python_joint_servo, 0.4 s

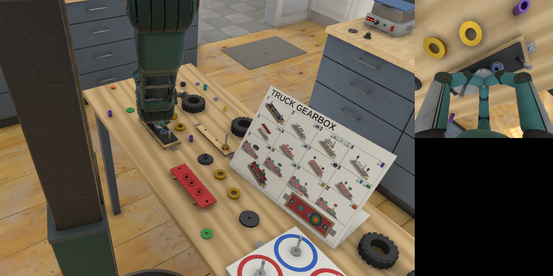R joints -84 21 62 -29 -53 -132, 171 460 43, 0 0 -100, -68 -73 0, 3, tips 0 -10 136, 8 5 136, -8 5 136. Torso joints 811. Base. Camera -57 -584 836, 29 72 -63, 94 -33 5
arm.servo_j([-1.468, 0.366, 1.089, -0.504, -0.930, -2.303])
arm.gripper.move(0.003)
arm.move_thumb(0.000, -0.010, 0.136)
arm.move_index(0.008, 0.005, 0.136)
arm.move_middle(-0.008, 0.005, 0.136)
torso.move(0.811)
base.move(0.000, 0.000, 0.000)

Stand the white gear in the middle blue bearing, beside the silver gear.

arm.servo_j([-1.471, 0.379, 1.041, -0.536, -0.918, -2.241])
arm.gripper.move(0.000)
arm.move_thumb(0.000, -0.005, 0.132)
arm.move_index(0.000, -0.001, 0.129)
arm.move_middle(-0.002, 0.000, 0.131)
